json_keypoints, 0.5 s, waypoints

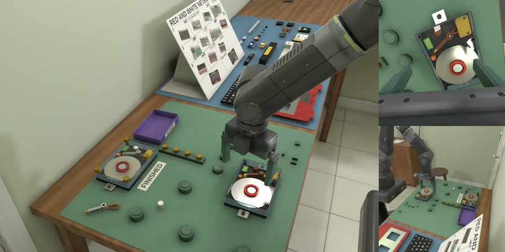R 452 -9 60, 1 0 -100, -96 28 -1, 110. Base. Camera 320 574 616, 35 -73 -59, -91 -42 -2
{"arm": {"points": [450.9, -8.7, 179.8, 513.9, -27.0, 60.3, 389.5, 9.1, 59.4]}, "base": [0.0, 0.0, 0.000]}

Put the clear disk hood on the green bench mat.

{"arm": {"points": [426.0, -2.0, 153.1, 491.0, -1.6, 33.3, 361.5, -2.4, 33.0]}, "base": [-0.2, 0.1, 0.000]}
